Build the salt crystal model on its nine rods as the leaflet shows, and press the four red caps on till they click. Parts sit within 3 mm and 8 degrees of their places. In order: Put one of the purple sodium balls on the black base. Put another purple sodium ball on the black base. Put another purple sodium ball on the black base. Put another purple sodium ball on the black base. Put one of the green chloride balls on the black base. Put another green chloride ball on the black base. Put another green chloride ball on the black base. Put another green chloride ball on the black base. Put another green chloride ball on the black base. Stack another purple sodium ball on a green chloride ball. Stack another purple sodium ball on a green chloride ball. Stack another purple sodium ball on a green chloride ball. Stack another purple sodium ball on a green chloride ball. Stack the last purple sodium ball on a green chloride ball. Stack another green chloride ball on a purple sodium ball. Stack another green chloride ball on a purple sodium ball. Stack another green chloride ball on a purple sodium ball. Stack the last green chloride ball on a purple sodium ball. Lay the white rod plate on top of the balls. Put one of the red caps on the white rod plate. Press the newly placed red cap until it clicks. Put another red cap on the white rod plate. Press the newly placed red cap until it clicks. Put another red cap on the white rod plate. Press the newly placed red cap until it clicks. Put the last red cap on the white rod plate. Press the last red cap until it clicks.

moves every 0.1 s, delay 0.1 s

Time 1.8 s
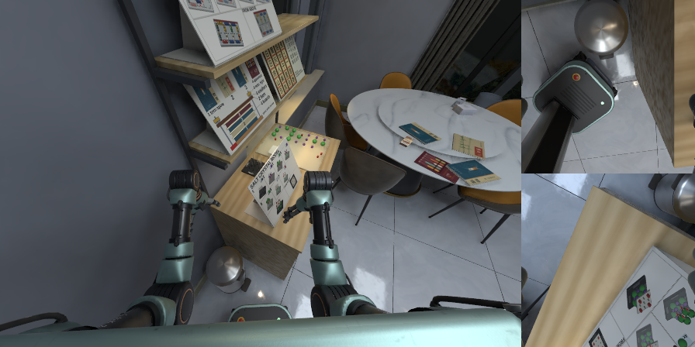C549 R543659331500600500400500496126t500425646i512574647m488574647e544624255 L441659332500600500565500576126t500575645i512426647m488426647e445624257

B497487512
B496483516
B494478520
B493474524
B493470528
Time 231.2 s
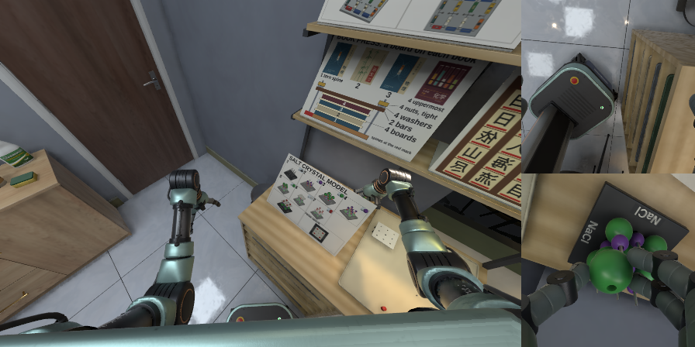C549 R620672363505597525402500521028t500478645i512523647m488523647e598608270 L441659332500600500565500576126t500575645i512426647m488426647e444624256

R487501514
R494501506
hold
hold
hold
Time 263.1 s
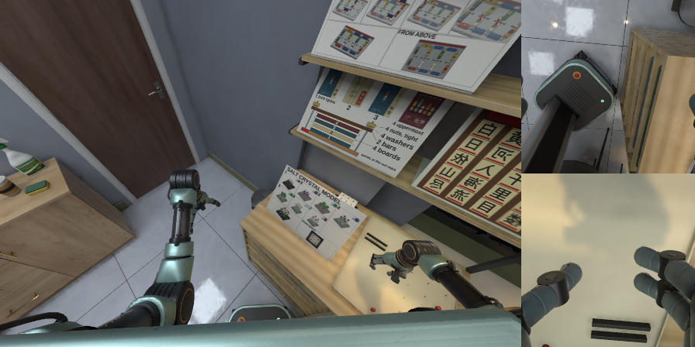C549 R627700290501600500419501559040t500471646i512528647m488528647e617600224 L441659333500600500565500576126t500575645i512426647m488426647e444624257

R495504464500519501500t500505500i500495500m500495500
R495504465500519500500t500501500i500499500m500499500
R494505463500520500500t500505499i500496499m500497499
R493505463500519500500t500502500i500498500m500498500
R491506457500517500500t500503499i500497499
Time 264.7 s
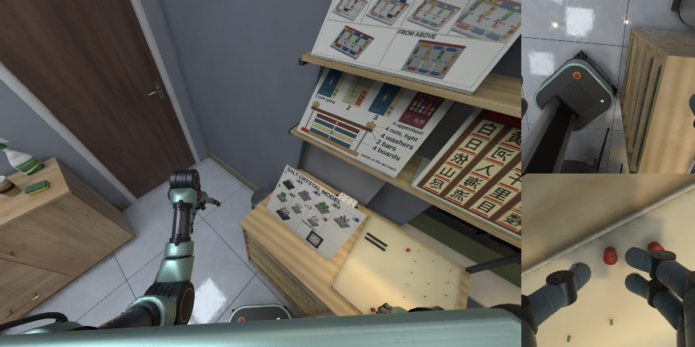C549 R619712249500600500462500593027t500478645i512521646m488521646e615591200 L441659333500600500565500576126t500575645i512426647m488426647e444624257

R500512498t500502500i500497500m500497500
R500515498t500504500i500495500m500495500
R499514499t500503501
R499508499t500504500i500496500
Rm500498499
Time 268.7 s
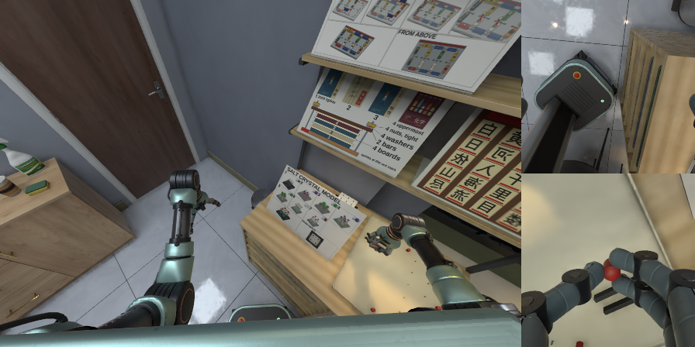C549 R629699315501600500466500594004t500489646i512509646m488510646e608610244 L441659333500600500565500576126t500575645i512426647m488426647e444624257

Re504504498 L499505499e500507501
R500498499e505506497 L499507499e500510501
Re506507497 L499510499e500511501
R499498499e508508496 L499513499e500514501
Re509508496 L499515499e500515501
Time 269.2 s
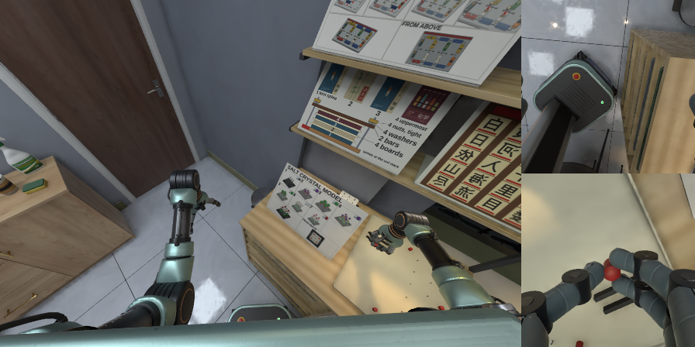C549 R630695315501600500466500594004t500489646i512509646m488510646e610608243 L441659333500600500565500576126t500575645i512426647m488426647e444623257

Re509509496 L499516499e500517501
Re511509496 L499517499e500519501
Re511509496 L499519498e500520501
Re512508497 L499520499e500520500
Re512508498 L499521499e500520500
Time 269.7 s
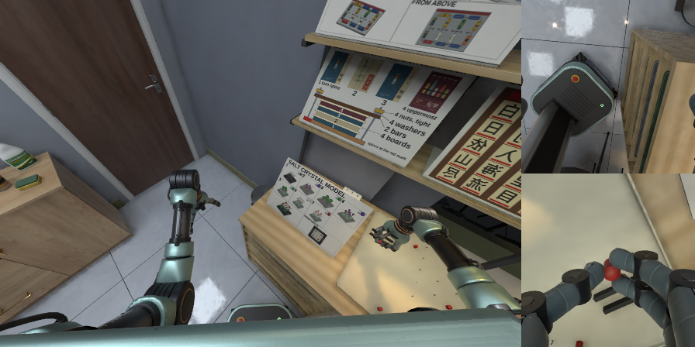C549 R629684315501600500466500594004t500489646i512509646m488510646e615602240 L441659333500600500565500576126t500575645i512426647m488426647e444623257

Re512507498 L499520499e500520500
Re512507498 L499521499e500521500
Re512506499 L499521499e500521500
Re512505499 L499520499e500520501
Re512504500 L499520499e500521501
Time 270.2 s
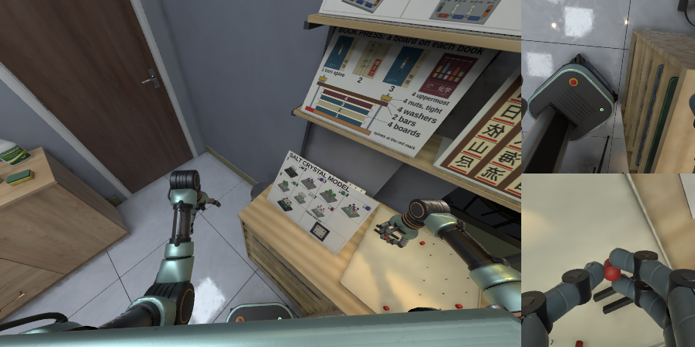C549 R630673315501600500466500594003t500489645i512509646m488510646e622594238 L441659333500600500565500576126t500575645i512426647m488426647e444623257

Re512503500 L499518499e500521501
Re511502501 L499516499e500520501
R499499499e509501501 L499514499e500516501
R499499499500500501500e507500501 L499513499e500514501
R499499498e506500501 L499511499e500511501
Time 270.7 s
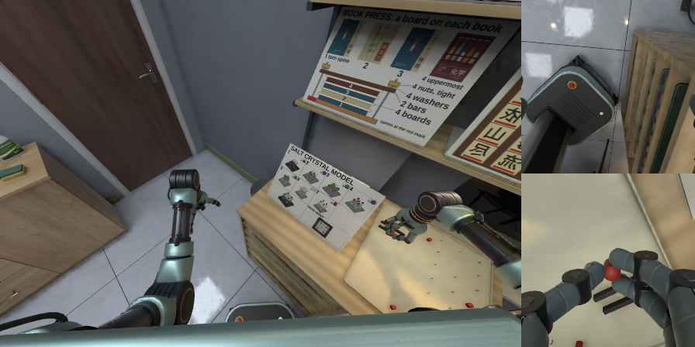C549 R629663315501600500466500594003t500489645i512509646m488510646e629585238 L441659333500600500565500576126t500575645i512426647m488426647e444623257

Re504500501 L499509499e499509500
R499499499 L499506499e500506500
L499504499e500504500
hold
hold
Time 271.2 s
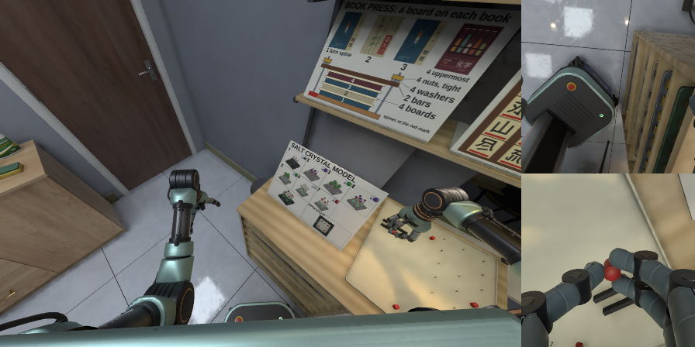C549 R629659315500600500466500594003t500489645i512509646m488510646e631580238 L441659333500600500565500576126t500575645i512426647m488426647e444624257

R500499500
R502499505
R505498512500501500500
R509496523
R512495533500501499500
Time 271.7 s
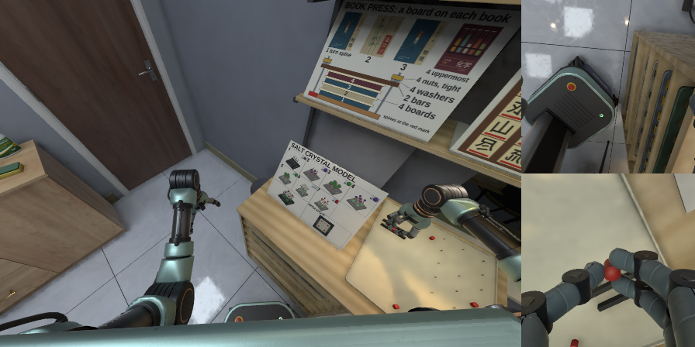C549 R631659319500600500467500594003t500489645i512509646m488510646e629584240 L441659333500600500565500576126t500575645i512426647m488426647e444624257

R511494541 L499500499
R510493547500501499500
R504492551501502499500
R496492553
R485493550500501499500
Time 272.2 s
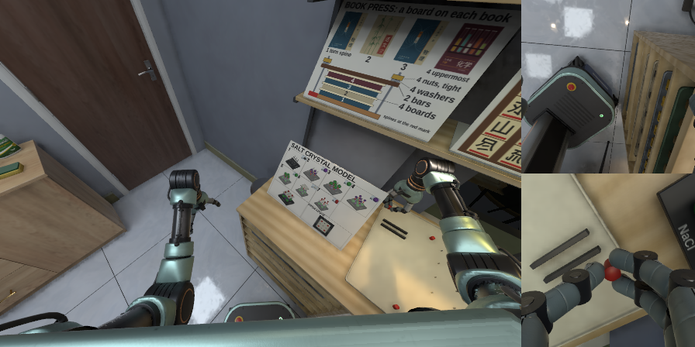C549 R636656344499600500469500595003t500489645i512509646m488510646e613598265 L441659333500600500565500576126t500575645i512426647m488426647e444624257

R474494546500501499500
R464495541
R458496534t500504499i500497500
R458496529501501499500t500503499m500497499
R461497526
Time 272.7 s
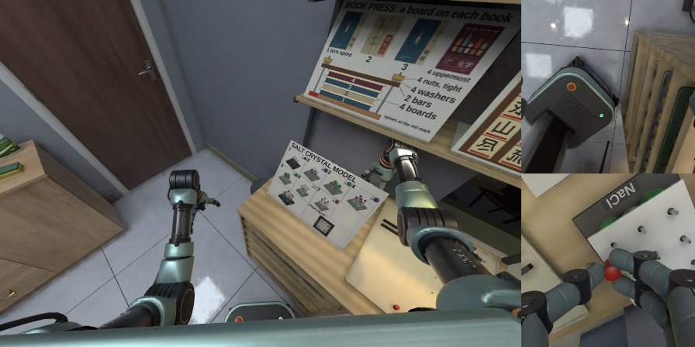C549 R619654367500600499470500595003t500489646i512509647m488510646e595593290 L441659332500600500565500576126t500575645i512426647m488426647e444624256

R471500519
R481502512
R491501505
hold
hold
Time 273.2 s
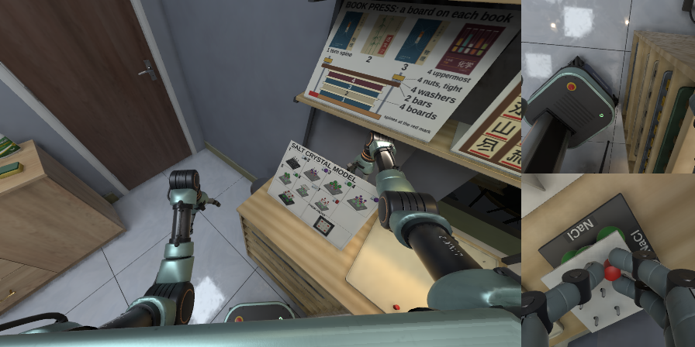C549 R608655375500600500471500596004t500489646i512509647m488510647e586589299 L441659332500600500565500576126t500575645i512426647m488426647e445624256

hold
hold
R499502499
R500505499
R499506499
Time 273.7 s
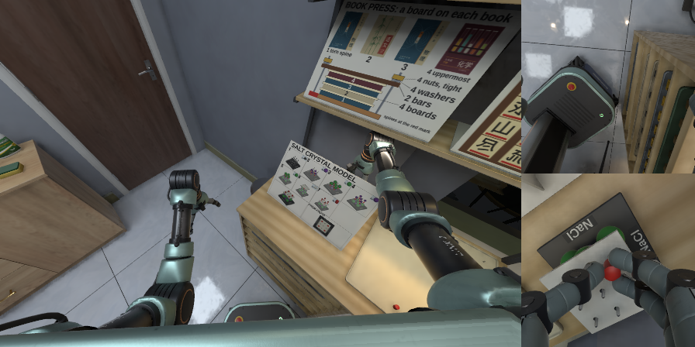C549 R608656375500600500471500596004t500489646i512509647m488510647e586589299 L441659332500600500565500576126t500575645i512426647m488426647e444624256

R499506499
R499506499
R499504498
R499502498
Rt500503499i500498499m500498499
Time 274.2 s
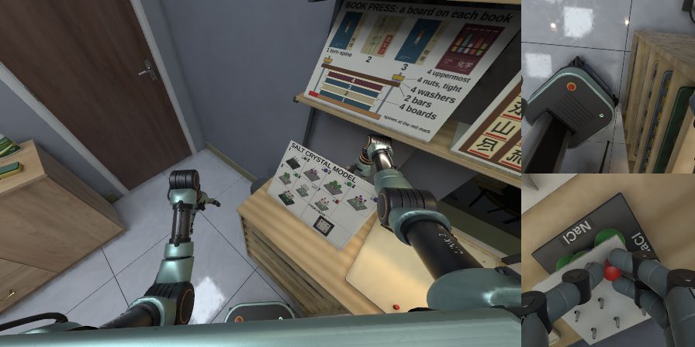C549 R608659376500600500471500596004t500489646i512509647m488510647e585587300 L441659332500600500565500576126t500575645i512426647m488426647e444624256

Rt500501500i500499500m500499500
Rt500499500i500501500m500501500
Rt500498500i500502500m500502500
Rt500497500i500504500m500504500
Rt500496500i500504500m500504500
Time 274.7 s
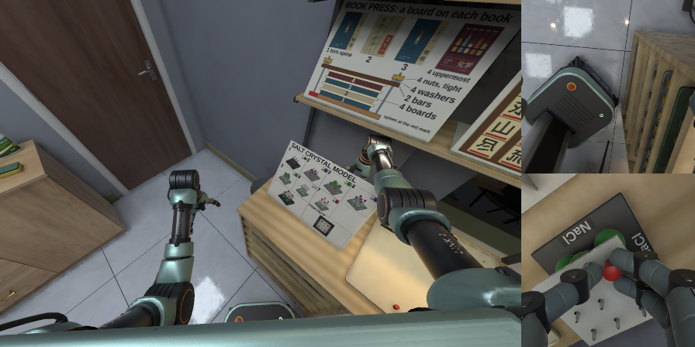C549 R608659376500600500471500596007t500487646i512510647m488512647e585587300 L441659332500600500565500576126t500575645i512426647m488426647e444624256

Ri500504500
Ri500504500m500501500
R499497498i500502500
R499494498t500500499
R499491498
